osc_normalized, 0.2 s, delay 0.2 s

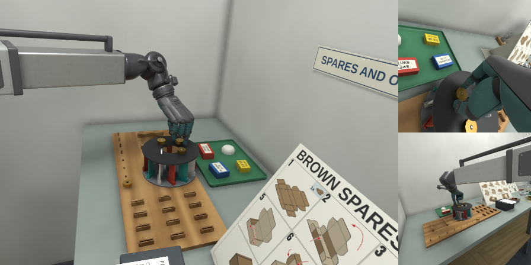R 783 30 960, -1 0 -100, 41 -91 -1, 7, tips 14 28 123, 15 67 123, 6 33 78, -8 29 71, -17 30 62. Base. Camera 439 -605 1335, 49 76 -43, 86 -50 9

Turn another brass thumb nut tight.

[0.002, 0.000, -0.001, -0.003, -0.004, 0.582, 1.00, 0.008, 0.058, -0.017, 0.002, -0.024, -0.002, 0.007, -0.009, -0.017, 0.001, -0.007, -0.018, 0.006, -0.003, -0.015, 0.000, 0.000, 0.000]
